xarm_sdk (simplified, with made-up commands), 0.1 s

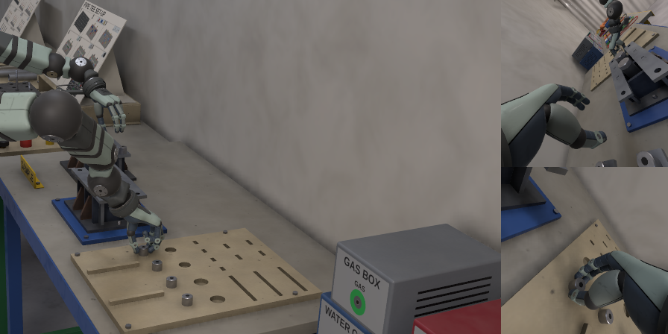R 500 -319 880, 0 0 -100, 99 -14 0, 16, tips 12 23 104, 20 51 105, 5 53 105, -8 34 55. L 635 104 1020, 7 -34 -94, -19 92 -34, 50, tips 13 -8 104, 20 -71 105, 5 -71 106, -8 -34 55. Base. Camera -308 -1729 1645, 58 75 -33, 80 -59 7
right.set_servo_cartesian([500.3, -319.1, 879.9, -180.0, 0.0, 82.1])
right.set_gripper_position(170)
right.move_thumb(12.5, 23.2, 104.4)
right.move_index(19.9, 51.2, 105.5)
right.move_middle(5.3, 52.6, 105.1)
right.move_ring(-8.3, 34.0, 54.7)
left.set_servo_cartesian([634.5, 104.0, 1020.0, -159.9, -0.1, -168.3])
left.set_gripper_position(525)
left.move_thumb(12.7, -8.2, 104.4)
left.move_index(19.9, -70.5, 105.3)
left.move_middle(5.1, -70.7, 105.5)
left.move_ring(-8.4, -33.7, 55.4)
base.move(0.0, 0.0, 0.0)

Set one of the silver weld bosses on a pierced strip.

right.set_servo_cartesian([500.0, -318.7, 897.7, -180.0, 0.0, 82.1])
right.set_gripper_position(4)
right.move_thumb(13.4, 36.9, 100.6)
right.move_index(18.6, 45.2, 103.9)
right.move_middle(4.9, 47.5, 103.1)
right.move_ring(-8.2, 33.9, 52.3)
left.set_servo_cartesian([634.3, 104.1, 1020.2, -159.9, -0.1, -168.3])
left.move_thumb(12.8, -8.0, 104.4)
left.move_index(19.9, -70.8, 105.3)
left.move_middle(5.1, -70.9, 105.5)
left.move_ring(-8.4, -33.5, 54.7)
base.move(0.2, -0.1, 0.0)
